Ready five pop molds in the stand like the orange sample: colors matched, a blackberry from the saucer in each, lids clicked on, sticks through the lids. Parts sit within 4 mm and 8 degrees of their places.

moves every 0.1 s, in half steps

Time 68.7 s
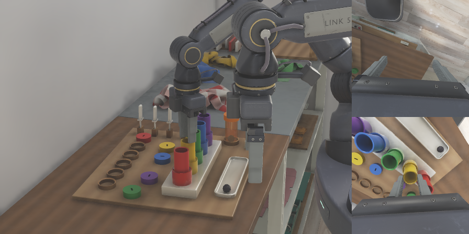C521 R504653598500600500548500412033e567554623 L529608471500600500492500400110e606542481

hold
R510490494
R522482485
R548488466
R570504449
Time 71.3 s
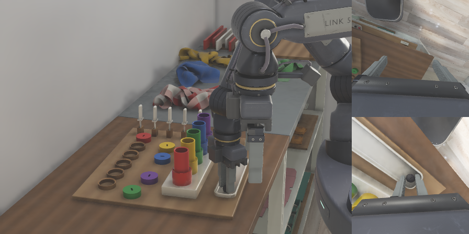C521 R528680580500600500548500412023e561557610 L529608471500600500492500400110e606542481

hold
R503498501
hold
hold
R501484502
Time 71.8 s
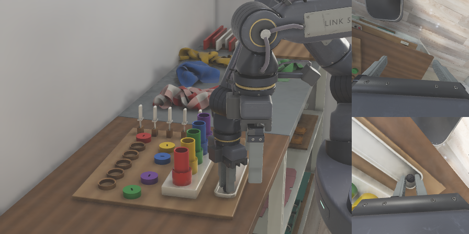C521 R528680580500600500548500412021e561557610 L529608471500600500492500400110e606542481

R501464502
R494434501
R486412503
R472404507
R457406508
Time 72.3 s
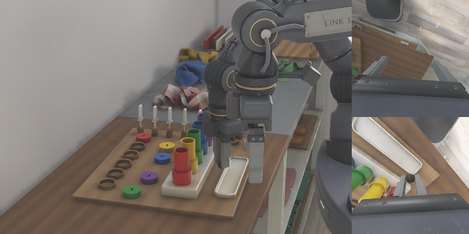C521 R523661581500600500548500412021e570551616 L529608471500600500492500400110e606542481

R439416509
R426430512
R414450514
R414470514
R432494513
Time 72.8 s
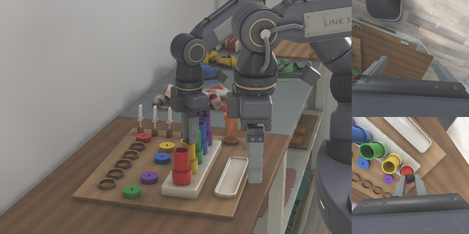C521 R503647583500600500548500412021e566553617 L529608471500600500492500400110e606542481

R458510508
R484512504
R497504502
hold
hold
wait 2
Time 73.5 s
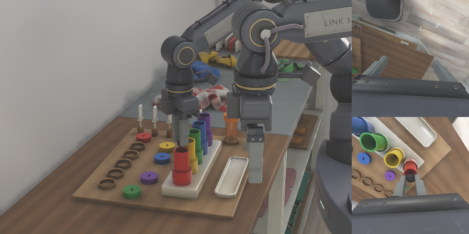C521 R499649584500600500548500412021e562556616 L529608471500600500492500400110e606542481

R503506501
R503514501
R504520502
R501518502500500500512
hold
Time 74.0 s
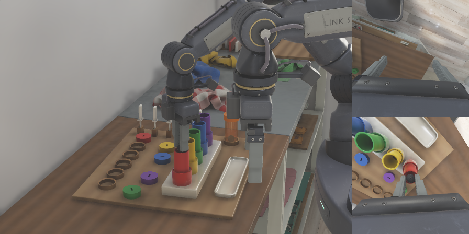C521 R499653584500600500548500412021e561557615 L529608471500600500492500400110e606542481

R501502502
hold
hold
R503498501
hold
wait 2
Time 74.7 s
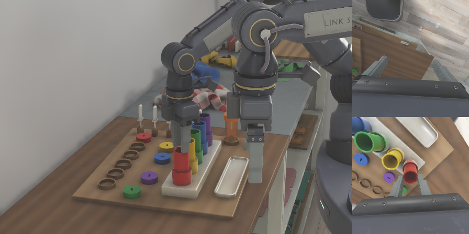C521 R499653584500600500548500412033e561557615 L529608471500600500492500400110e606542481

R495486507500502500500
R480474518
R452476536500504500500
R428494555500506500532
R422530560500506500500
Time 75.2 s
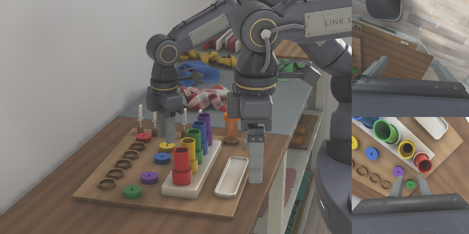C521 R488650592500600500545500411033e557560617 L529608471500600500492500400110e606542481

R429562554501506502500
R450588537501506502500
R468598525501506502500
R486586512498506501500
R497562506
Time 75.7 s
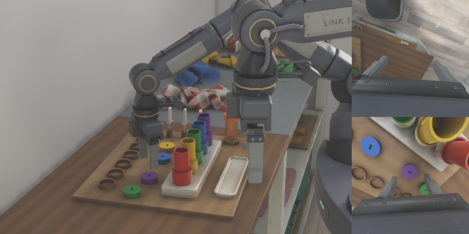C521 R478671599500600500541500409065e545575617 L529608471500600500492500400110e607542481

R501528502
hold
hold
hold
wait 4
R503510501
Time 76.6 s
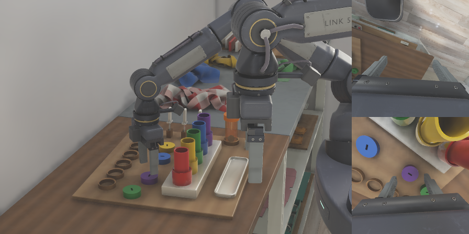C521 R478674599500600500541500409065e544577617 L529608471500600500492500400110e606542481

R503524501500502500500
R504536502
R501538502500500500476
R503530501
R501516502501500502500
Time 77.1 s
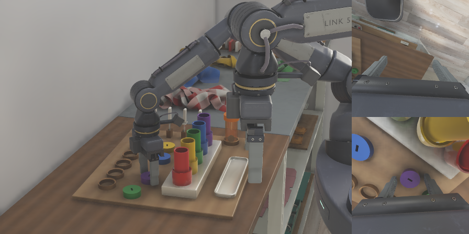C521 R478682599500600500540500408065e542581617 L529608471500600500492500400110e606542481

hold
R503500501
hold
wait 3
R504482502
R506462506
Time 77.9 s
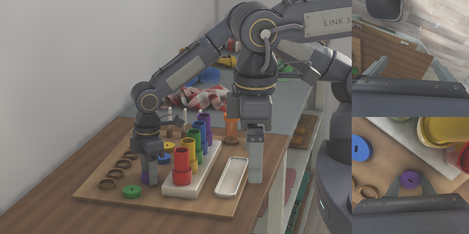C521 R478681599500600500540500408046e542580617 L529608471500600500492500400110e607542481

R515436522
R526420538
R537414557
R544422565
R551430574
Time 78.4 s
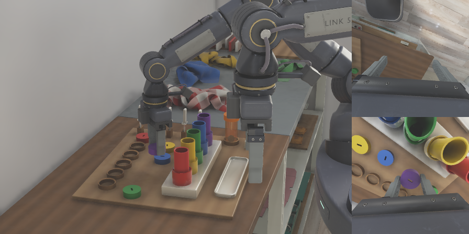C521 R484663609499600500540500408046e552567624 L529608471500600500492500400110e606542481

R556440574
R559444579
R561450580
R569458581
R574466578
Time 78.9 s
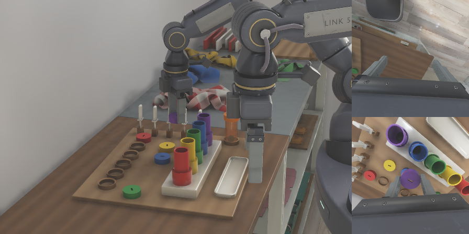C521 R499650629499600500540500408046e569555635 L529608471500600500492500400110e606542481

R579482570
R583498561
R566512536
R547516515
R523512501
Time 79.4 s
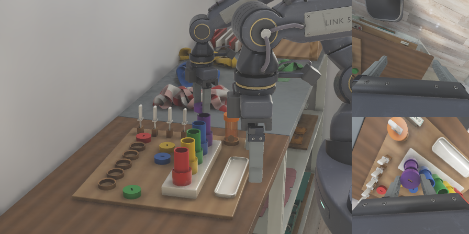C521 R515649642499600500540500408046e583550640 L529608471500600500492500400110e606542481

hold
hold
hold
R502504499
R500510500
R501516502
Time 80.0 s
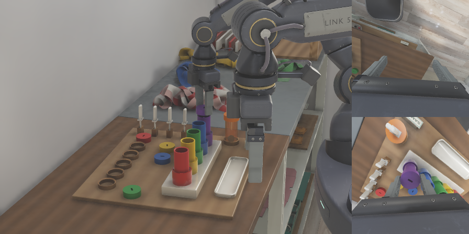C521 R517651641500600500540500408046e583550640 L529608471500600500492500400110e606542481

R503520501
R503520501
R503516501500500500519
hold
R502502499
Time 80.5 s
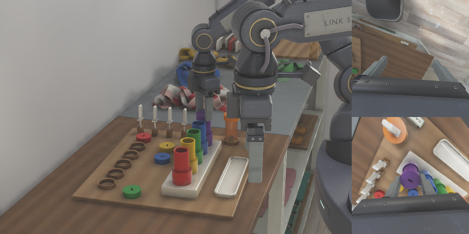C521 R517655642500600500540500408046e581551641 L529608471500600500492500400110e606542481

hold
hold
hold
hold
hold
R500480500
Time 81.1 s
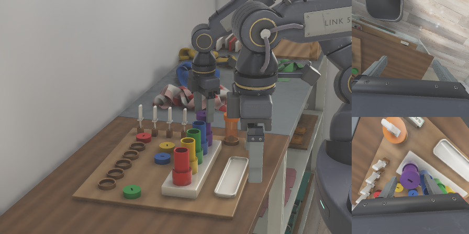C521 R517655642500600500540500408065e580551641 L529608471500600500492500400110e606542481

R495462498500502500500
R467448486501508502500
R439456473500512500500
R413480460500512500500
R402512457500514500500
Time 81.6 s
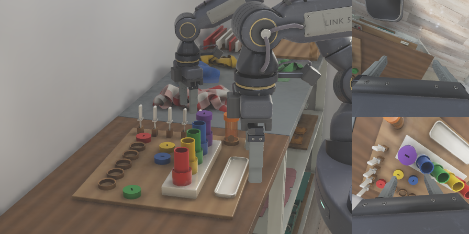C521 R503647635500600500533500406065e575553638 L529608471500600500492500400110e606542481

R408548460500514500500
R423572465500514500500
R445592476498514501500
R463598484499514503500
R481588495501512502500
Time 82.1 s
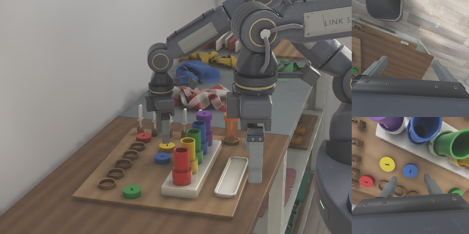C521 R487665628500600500522500402065e555567632 L529608471500600500492500400110e606542481

R495562498501508502500
R500530500
hold
hold
hold
R503512501500498500500
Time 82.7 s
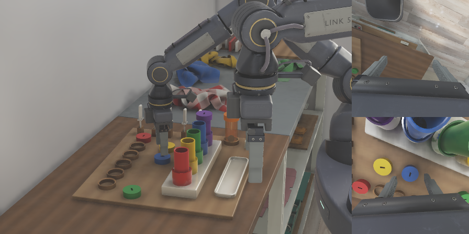C521 R486674628500600500518500402065e551571631 L529608471500600500492500400110e607542481

R503526501500496500500
R503536501
R501536502500498500476
R503528501
R503518501
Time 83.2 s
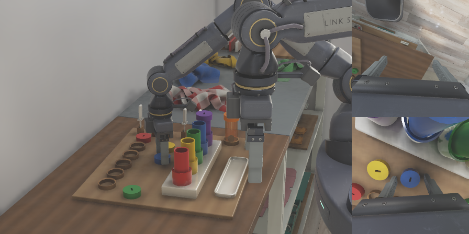C521 R486681628500600500520500402059e548575631 L529608471500600500492500400110e606542481

hold
hold
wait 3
R501490502500496500500
R503478501500488500500
R503464501498478501500
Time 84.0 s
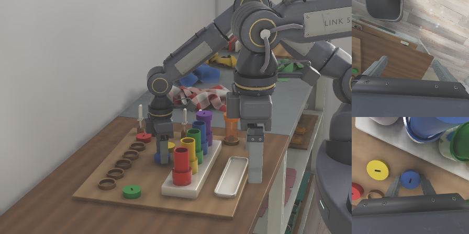C521 R486681628500600500524500403046e549574632 L529608471500600500492500400110e606542481

R504456500498470501500
R505454502500466500500
R504450500500462500500
R507448501500460500500
R511448499500462500500
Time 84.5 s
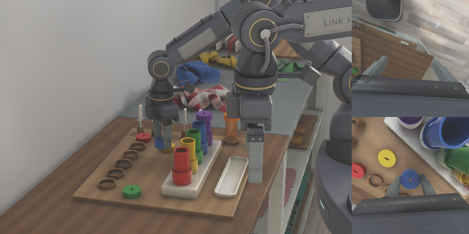C521 R487669628500600500552500415046e554569635 L529608471500600500492500400110e606542481

R513452499500462500500
R515452498500462500500
R519454501500462500500
R522452499500462500500
R525456500500462500500
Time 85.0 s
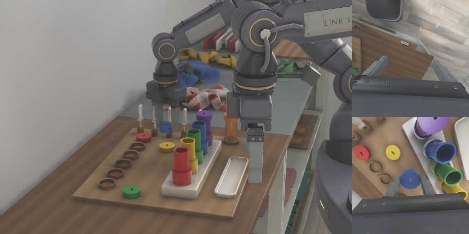C521 R491657628500600500578500437046e561563637 L529608471500600500492500400110e606542481

R527460499500462500500
R534462499500462500500
R537466497500464500500
R543472499500462500500
R546478497500462500500
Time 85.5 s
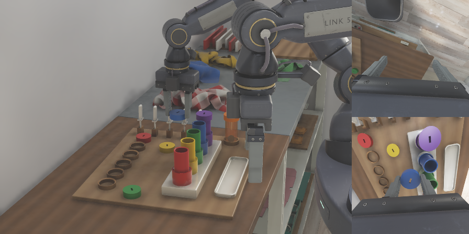C521 R499648627500600500594500466046e570557640 L529608471500600500492500400110e606542481

R549488497500462500500
R549496497500462500500
R547506498500462500500
R543514499500466500500
R530518499500472500500
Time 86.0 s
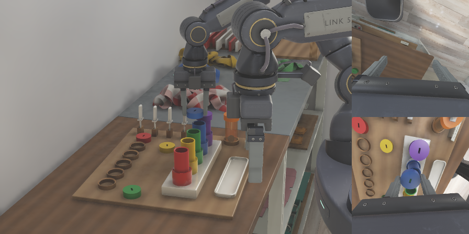C521 R511648627499600500600501499046e579553643 L529608471500600500492500400110e606542481

R516516500500482500500
R506510499500490500500
hold
hold
hold
R503504501
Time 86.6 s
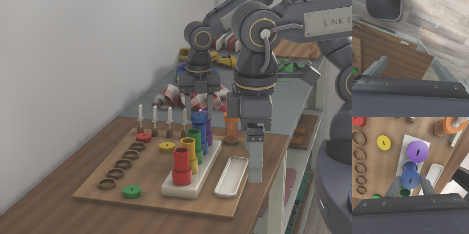C521 R512650627499600500600501508046e579553643 L529608471500600500492500400110e606542481

R503508501
R503516501
R502518499
R503520501
R501516502500500500519
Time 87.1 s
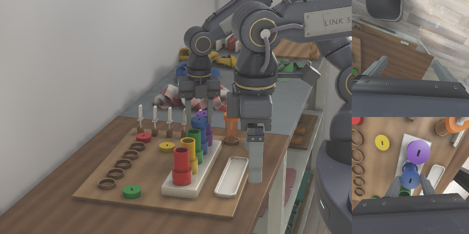C521 R512654627499600500600501508046e577554644 L529608471500600500492500400110e606542481

hold
hold
hold
R502500499
hold
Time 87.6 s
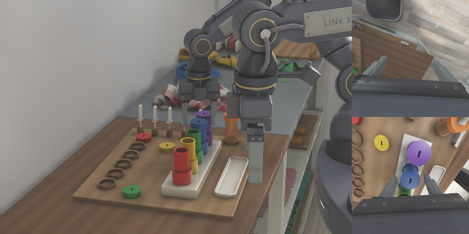C521 R512656627500600500600500508065e577555644 L529608471500600500492500400110e606542481

hold
R503498501
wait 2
R503482501
R498466497500502500500
R483448482
R468446463500504500500
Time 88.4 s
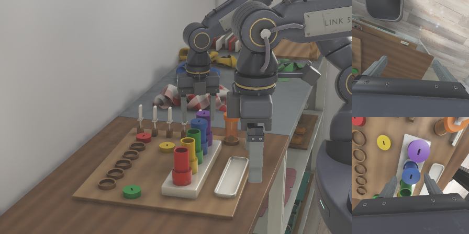C521 R511650626500600500600500507065e578553643 L529608471500600500492500400110e606542481

R448460444500504500500
R434482432500504500500
R425502425500504500500
R424514423500506500500
R427524424500506500500
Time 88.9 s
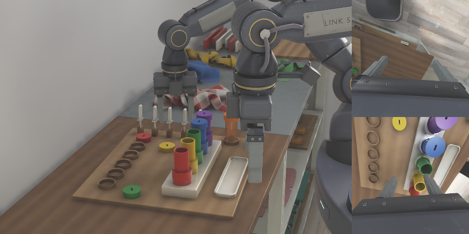C521 R495646609500600500600500503065e564559634 L529608471500600500492500400110e606542481

R429530427500506500500
R432538428
R434544432499504503500
R436552435499506503500
R439558440
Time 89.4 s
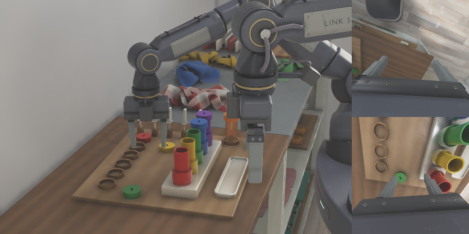C521 R477656590500600500600500498065e546574620 L529608471500600500492500400110e607542481

R446570445500504500500
R457574456500504500500
R473566472501504502500
R489546488499504503500
R499522498
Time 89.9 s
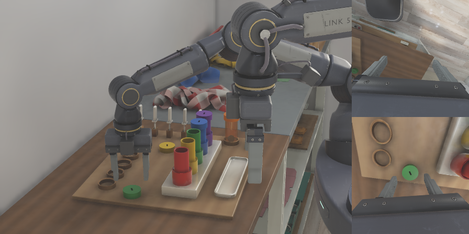C521 R467673580500600500600500495065e537591609 L529608470500600500492500400110e607542481

hold
hold
hold
R502512503
R502524503500502500500
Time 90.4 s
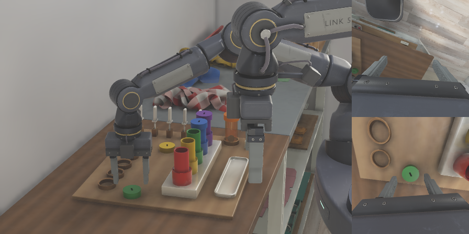C521 R467674580500600500600500494065e536591609 L529608471500600500492500400110e607542481

R502536503
R502536503500502500477
R504530502
R504516502
hold
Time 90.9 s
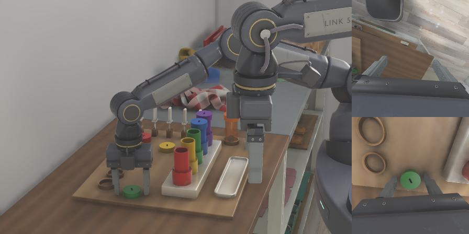C521 R467682581500600500600500493064e535595609 L529608471500600500492500400110e607542481

hold
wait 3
R501498502500500500495
hold
hold
hold
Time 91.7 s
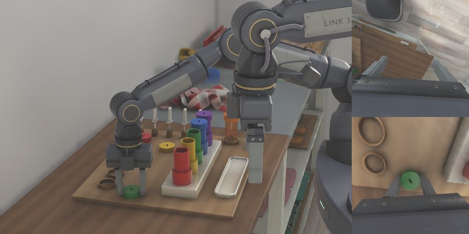C521 R467682581500600500600500493046e535595609 L529608471500600500492500400110e607542481

R503482501501502502500
R505464502501506502500
R514434508498514501500
R524416518499520498500
R538408531500522500500
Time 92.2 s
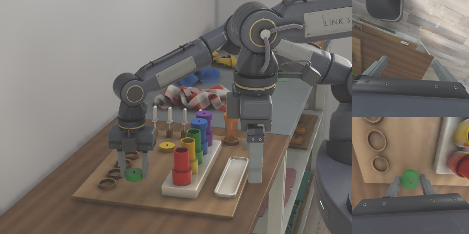C521 R470669583500600500598500482046e538587611 L529608471500600500492500400110e607542481

R551414538500524500500
R562422548500524500500
R568432551499524498500
R574442557499524498500
R577450560499524498500
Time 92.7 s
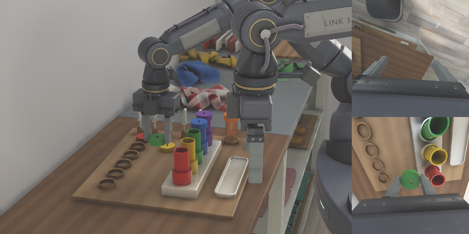C521 R486651596500600500592500462046e553566622 L529608471500600500492500400110e606542481

R581462562501524497500
R582472564501524497500
R582488564499524498500
R577502560500522500500
R557518544500518500500
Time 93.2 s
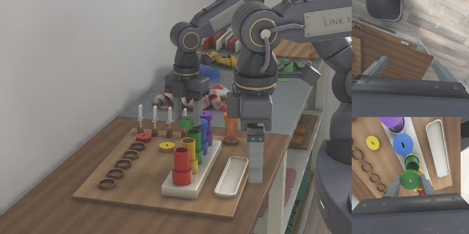C521 R504647610500600500584500445046e571553632 L529608471500600500492500400110e606542481

R532524523502512499500
R511518507
hold
R503500501
hold
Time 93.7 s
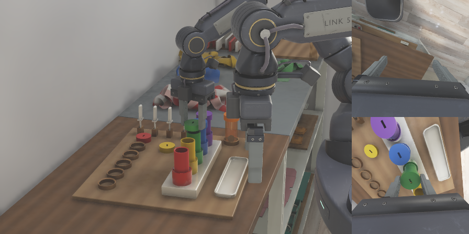C521 R508650613501600500580500441046e573553633 L529608471500600500492500400110e606542481

hold
hold
R502504499
R502510499
R502516499
R503518501
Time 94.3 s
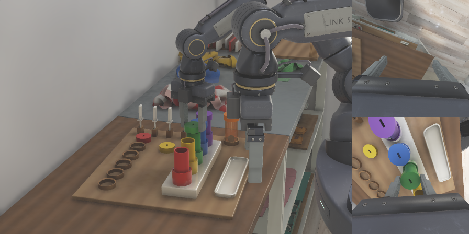C521 R508652613501600500581500441046e572553633 L529608471500600500492500400110e606542481

R503518501
R503516501498500501519
hold
hold
hold
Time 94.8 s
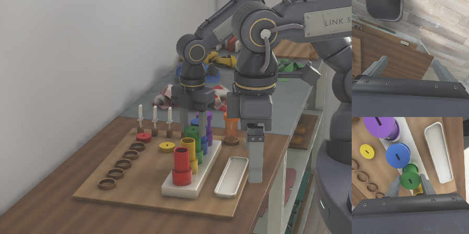C521 R508656613500600500581500441046e570554634 L529608471500600500492500400110e606542481

hold
hold
hold
hold
R503480501
R500462504
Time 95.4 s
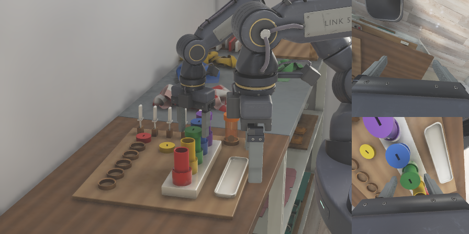C521 R508655613500600500581499441065e571554634 L529608471500600500492500400110e606542481

R493444516500498500500
R483444535500496500500
R467460564500492500500
R456488589500490500500
R449518598500490500500
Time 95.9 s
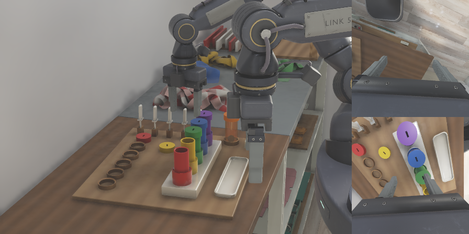C521 R501644624500600499583499445065e572554637 L529608471500600500492500400110e606542481

R452540594500490500500
R457560582501490502500
R465578573501490502500
R473592554501490502500
R482598538501490502500
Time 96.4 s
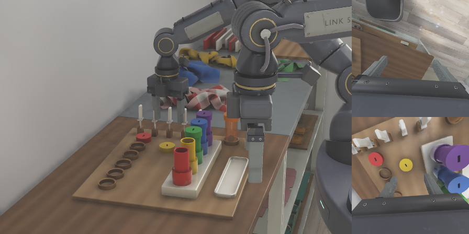C521 R491661644501600499588499453065e561567644 L529608471500600500492500400110e606542481

R490580519501492502500
R498556508501494502500
R500526500
hold
hold
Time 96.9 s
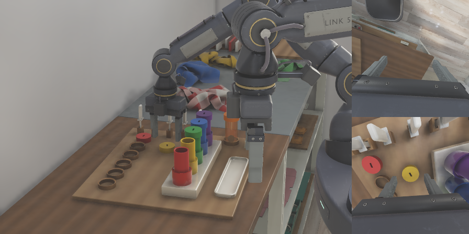C521 R489674647500600500590500457065e556573646 L529608471500600500492500400110e607542481

hold
R502510499
R503524501500502500500
R503536501
R503538501500500500477
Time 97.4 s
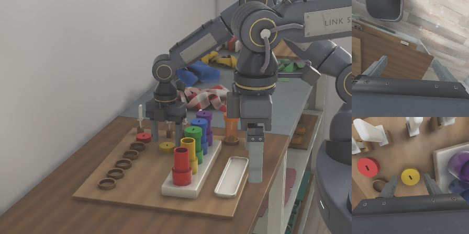C521 R489679647500600500590500456065e554575646 L529608471500600500492500400110e606542481

R503528501
R503514501
R502504499
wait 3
R502500499500500500495
hold
hold
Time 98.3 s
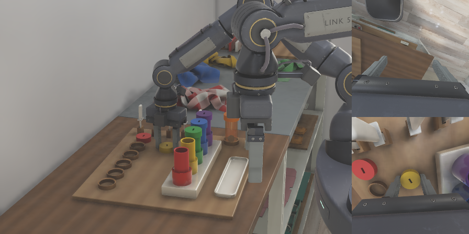C521 R489682647500600500590500456046e553577646 L529608471500600500492500400110e606542481

R502484499
R503464498500502500500
R504432491500506500500
R508412482500508500500
R512404464500510500500
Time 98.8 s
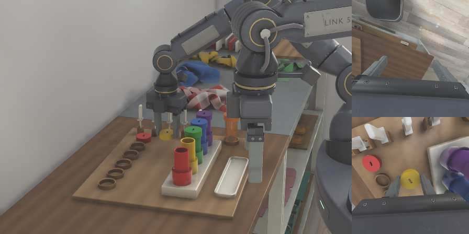C521 R490668644500600500588500453046e557571645 L529608471500600500492500400110e606542481

R518406446500512500500
R521418431500512500500
R525428422500512500500
R527442414500512500500
R528452408500512500500
